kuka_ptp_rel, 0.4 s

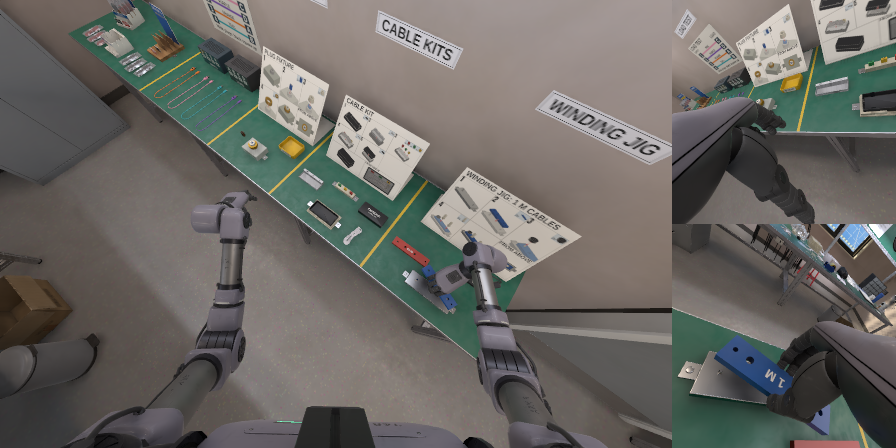R joints 5 25 73 54 -102 -129, 309 -394 82, 1 0 -100, -53 85 -1, 32, tips 15 22 124, 23 70 126, 5 69 125, -13 69 122, -32 64 109. L joints 10 8 97 7 -69 1, 537 316 236, 0 0 -100, -100 0 0, 96, tips 15 12 123, 26 -105 124, 5 -106 125, -16 -106 122, -40 -102 103. Torso joints 680. Base. Camera 216 1 968, 36 1 -93, 2 -100 0

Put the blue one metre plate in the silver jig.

R: PTP_REL {A1 1.85, A2 -6.54, A3 -4.57, A4 -15.54, A5 -3.65, A6 -18.59}
R: GRIP(17.5)
